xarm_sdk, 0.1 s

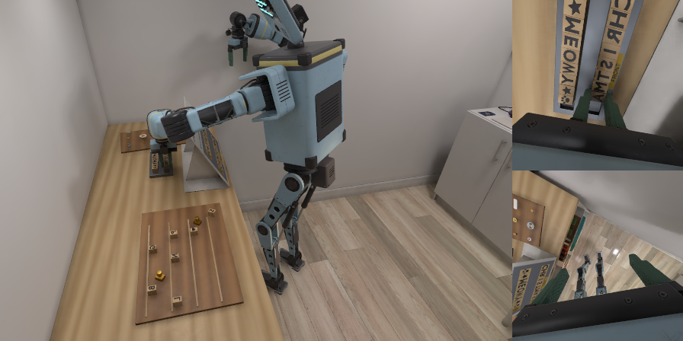R 480 -185 357, 0 0 -100, 0 -100 0, 110. L 418 427 31, 0 1 -100, -64 -77 -1, 24. Base. Camera -643 1217 849, 48 -68 -56, -81 -59 2
right.set_servo_cartesian([480.4, -184.6, 356.6, -179.9, 0.0, 0.0])
right.set_gripper_position(850)
left.set_servo_cartesian([418.0, 427.3, 30.5, -179.6, 0.4, -39.8])
left.set_gripper_position(186)
base.move(0.0, 0.0, 0.0)

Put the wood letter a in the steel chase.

right.set_servo_cartesian([480.4, -184.6, 356.7, -179.9, 0.0, 0.1])
left.set_servo_cartesian([418.2, 427.2, 30.4, -179.6, 0.4, -39.8])
left.set_gripper_position(279)
base.move(-0.2, 0.2, 0.0)
